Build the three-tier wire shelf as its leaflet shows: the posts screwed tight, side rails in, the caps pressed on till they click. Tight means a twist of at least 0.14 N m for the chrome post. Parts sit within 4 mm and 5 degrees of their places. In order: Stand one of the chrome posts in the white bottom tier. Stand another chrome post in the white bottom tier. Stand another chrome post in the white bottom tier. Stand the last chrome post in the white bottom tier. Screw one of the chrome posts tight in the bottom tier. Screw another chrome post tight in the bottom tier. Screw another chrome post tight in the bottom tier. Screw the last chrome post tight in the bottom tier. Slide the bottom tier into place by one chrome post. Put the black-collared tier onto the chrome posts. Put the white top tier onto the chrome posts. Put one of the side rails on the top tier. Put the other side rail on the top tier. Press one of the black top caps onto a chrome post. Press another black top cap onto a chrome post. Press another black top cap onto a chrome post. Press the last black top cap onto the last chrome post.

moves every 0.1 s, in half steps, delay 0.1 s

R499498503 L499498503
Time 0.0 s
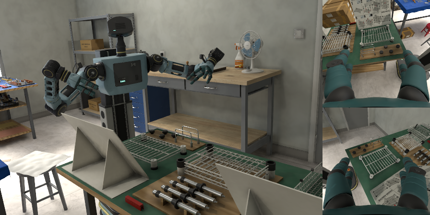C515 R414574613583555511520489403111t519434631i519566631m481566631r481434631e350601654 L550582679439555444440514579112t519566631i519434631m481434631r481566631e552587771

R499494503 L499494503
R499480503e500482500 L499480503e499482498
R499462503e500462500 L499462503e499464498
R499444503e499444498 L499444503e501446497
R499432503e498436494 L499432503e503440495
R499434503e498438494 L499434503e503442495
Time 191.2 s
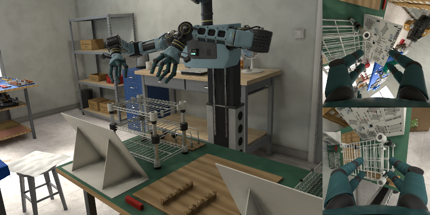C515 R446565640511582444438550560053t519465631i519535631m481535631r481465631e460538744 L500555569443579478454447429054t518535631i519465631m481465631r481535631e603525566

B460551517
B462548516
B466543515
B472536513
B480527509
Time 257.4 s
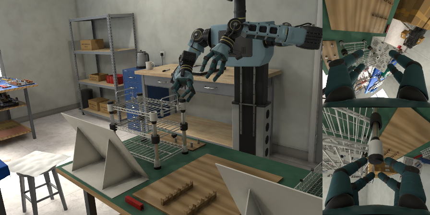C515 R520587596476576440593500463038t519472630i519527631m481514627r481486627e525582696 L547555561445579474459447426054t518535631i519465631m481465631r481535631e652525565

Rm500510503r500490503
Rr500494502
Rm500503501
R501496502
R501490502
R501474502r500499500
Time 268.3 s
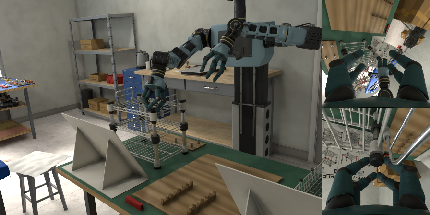C515 R484586560473586457585500448026t519480630i519522631m481506626r481495626e521546657 L547555561445579474459447426054t518535631i519465631m481465631r481535631e652525565

R501512504t499518494m500486493
R501512504
R501510504
R499512504
R499516504
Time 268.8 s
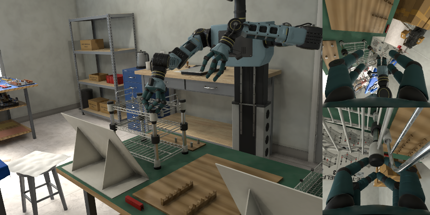C515 R484588560473586457585500448026t518479630i519522631m481506627r481495626e522547657 L547555561445579474459447426054t518535631i519465631m481465631r481535631e652525565

R499518504
Ri500470487m500487493r500513493
hold
R499500503500500500500
hold
hold
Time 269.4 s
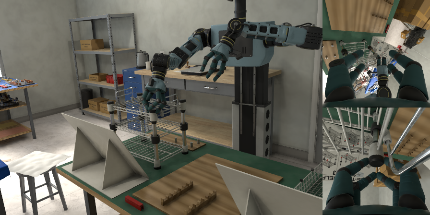C515 R484589560473586457585500448026t518479630i519521631m481506627r481495627e522547656 L548555561445579474459447426054t518535631i519465631m481465631r481535631e652525565

hold
hold
hold
R499498504
R499492504
hold
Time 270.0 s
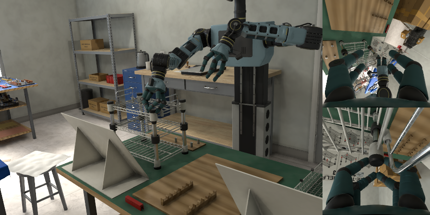C515 R484588560474586457585500448026t518479630i519522631m481506627r481495627e522547657 L547555561445579474459447426054t518535631i519465631m481465631r481535631e652525565

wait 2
Rt500517494i499471487m500488493r500512493
Ri499471487m500488494
Rt500516494i499472487m500489494
Ri499472487
Ri499472488r500512494
hold
Ri499471487
Rt500508498i499485495m500494497r500506497
Rt500501500i500501500m500501500r500500499
Rt500498500i500502500m500502500r500498500
Rt500496500i500504500m500504500r500496500
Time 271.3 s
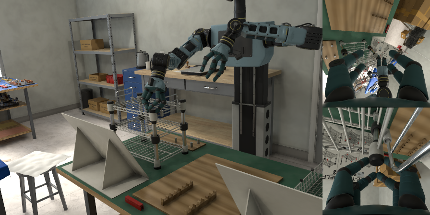C515 R484588560473586457585500448027t519479631i519523631m481507627r481494627e522547657 L547555561445579474459447426054t518535631i519465631m481465631r481535631e652525565

R501496504t500490500i500509500m500515502r500484502
R501494504t500490500i500509500m500518503r500481503
R502484506t500495500i500505500m500517503r500482503
R502466506i500500499m500511502r500488502
R500434506i500498500m500507502
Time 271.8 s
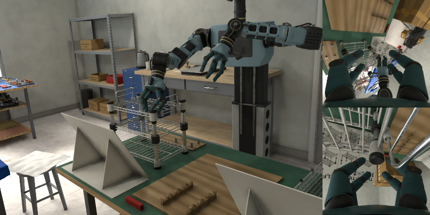C515 R484587560473586457585500448046t519469631i519531631m481520629r481480629e522547657 L547555561445579474459447426054t518535631i519465631m481465631r481535631e652525565

R497394505499498503500m500504501r500496501
R485354507495492512500
R468322512489482525500
R455304525486470540500
R454294540485458553500r500499500
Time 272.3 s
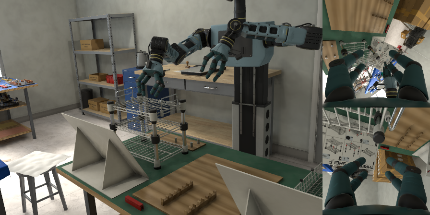C515 R482566560471584454587503451044t519470631i519530631m481529631r481471631e518540657 L547555561445579474459447426054t518535631i519465631m481465631r481535631e652525565

R466302570493446565500
R483320606507434573500
R506370643521426573500
R527438676537424564500
R541508688544430547500
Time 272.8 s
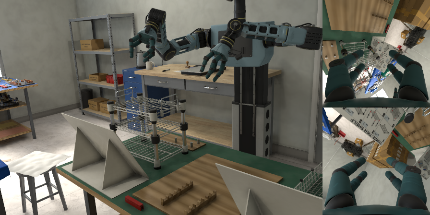C515 R475529574459567438590540484044t519470631i519530631m481530631r481470631e505535670 L547555561445579474459447426054t518535631i519465631m481465631r481535631e652525565

R551558685548438527500
R550576656543452511500
R541568617534466502500
R529548573522480497500
R518528538
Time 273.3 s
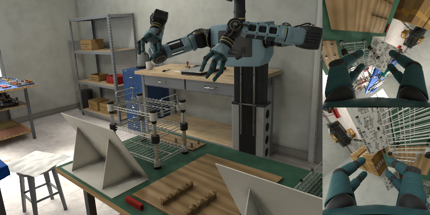C515 R484535607467575442576557531044t519470631i519530631m481530631r481470631e496543697 L547555561445579474459447426054t518535631i519465631m481465631r481535631e652525565

hold
hold
hold
hold
hold
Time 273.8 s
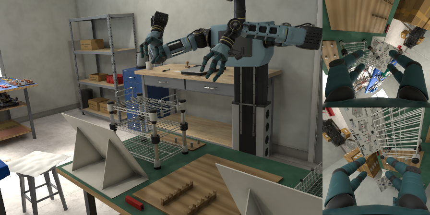C515 R486539611471578445576554537044t519470631i519530631m481530631r481470631e495544701 L547555561445579474459447426054t518535631i519465631m481465631r481535631e652525565

hold
R504500499
hold
hold
hold
hold
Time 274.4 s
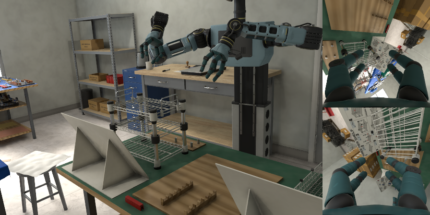C515 R486539611471579445576554537044t519470631i519530631m481530631r481470631e495544700 L547555561445579474459447426054t518535631i519465631m481465631r481535631e652525565

hold
hold
hold
hold
hold
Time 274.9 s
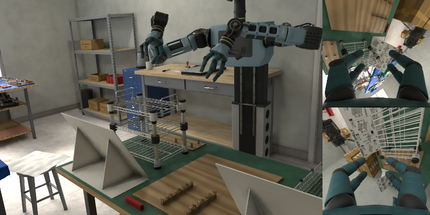C515 R486539611471579445576554537044t519470631i519530631m481530631r481470631e495544700 L547555561445579474459447426054t518535631i519465631m481465631r481535631e652525565

hold
hold
hold
hold
hold
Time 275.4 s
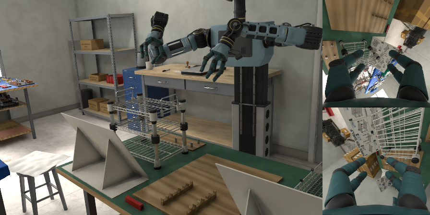C515 R486539611471579445576554537044t519470631i519530631m481530631r481470631e495544700 L547555561445579474459447426054t518535631i519465631m481465631r481535631e652525565

done
